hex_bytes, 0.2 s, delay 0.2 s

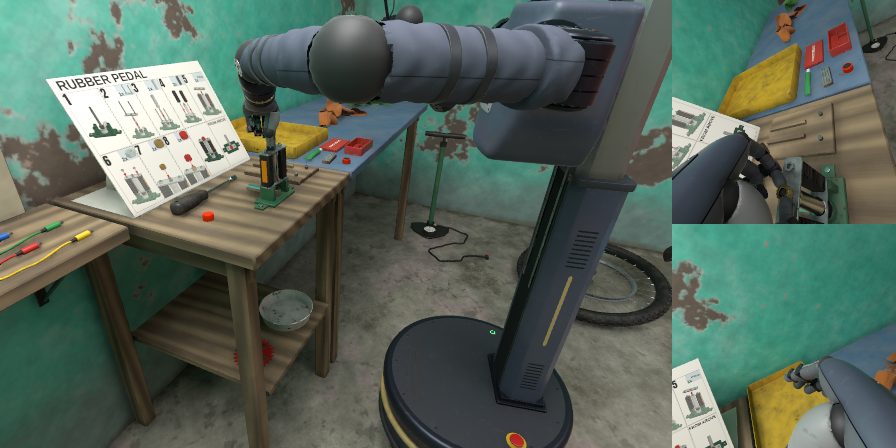R -6 101 1181, -74 57 -36, -48 -7 88, 96, tips 15 -12 123, 21 106 124, 4 106 125, -13 107 122, -28 104 102. L -137 272 843, 0 100 0, 12 0 -99, 3, tips 18 -33 107, 18 -59 108, 6 -45 63, -10 -43 56, -22 -42 51. Base. Camera 1190, 1 48 88, 100 -3 0

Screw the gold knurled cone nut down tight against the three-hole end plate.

8008008008008008000008008008008008008008008008008008008008008008008008008007F6815685EFD80083480C8007CB80D800800800800800800800800800800800800
